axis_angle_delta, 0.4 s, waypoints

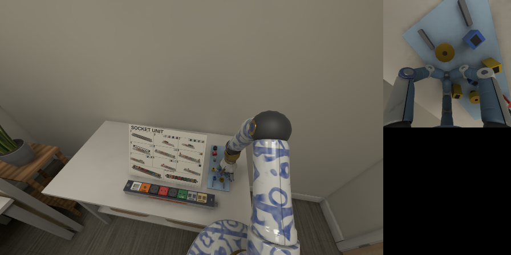R 503 45 7, 0 0 -100, 88 47 0, 12, tips 0 -15 132, 12 7 132, -12 6 132. Base. Camera 22 165 811, 72 12 -69, 16 -99 0

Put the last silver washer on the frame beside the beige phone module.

position: -0.5 0.2 2.4; rotation: 0.00 -0.02 1.00 1.5; gripper: 0.0; thumb: 0.0 0.3 -0.2; index: -0.4 -0.3 -0.3; middle: 0.4 -0.3 -0.3
base: 0.0 0.0 0.0
